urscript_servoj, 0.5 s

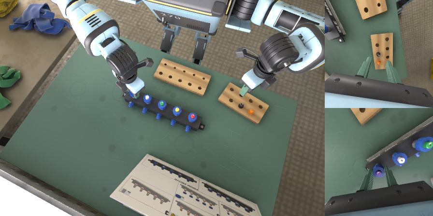R joints 154 17 -116 90 -60 76 88, 531 -71 923, 0 0 -100, 44 90 0, 31. L joints 146 67 -87 118 109 -107 -73, 419 331 989, 0 1 -100, -80 59 1, 41. Torso joints 304. Base. Camera 819 156 1628, -34 -13 -93, -32 95 -1
servoj([2.6920, 0.3037, -2.0267, 1.5731, -1.0463, 1.3246, 1.5350]) # right
rq_move(184) # right
servoj([2.5504, 1.1722, -1.5147, 2.0562, 1.9053, -1.8732, -1.2688]) # left
rq_move(159) # left
set_torso([0.304])
set_base([0.000, 0.000, 0.0000])

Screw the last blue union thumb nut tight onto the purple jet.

servoj([2.7678, 0.2605, -2.1369, 1.5726, -0.9484, 1.2486, 2.5173]) # right
rq_move(204) # right
servoj([2.5501, 1.1731, -1.5149, 2.0557, 1.9048, -1.8729, -1.2704]) # left
set_base([0.000, 0.000, 0.0001])
